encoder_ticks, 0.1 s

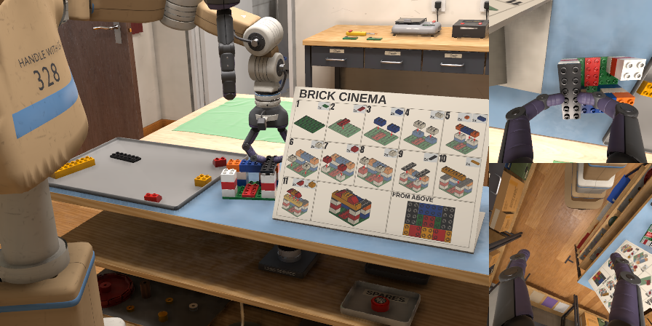R joints 136 14 -109 91 -84 44 72, 375 -163 410, 0 0 -100, 0 100 0, 126, tips 0 -74 146, 0 74 147. L joints 84 30 -111 56 -67 8 105, 473 358 75, 0 0 -100, -97 24 0, 17, tips 0 17 130, 0 -16 130. Torso joints 637. Base. Camera 361 -989 594, 3 93 -36, 100 -6 -5
3600,2207,805,3084,1094,2551,2863,126,0,-74,146,0,74,147,3009,2386,786,2688,1283,2143,3244,17,0,17,130,0,-16,130,637,0,0,2048

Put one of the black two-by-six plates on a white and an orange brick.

3600,2207,804,3083,1094,2551,2863,126,0,-74,146,0,74,147,3007,2373,781,2662,1280,2157,3234,2,0,12,127,0,-9,127,637,0,0,2048
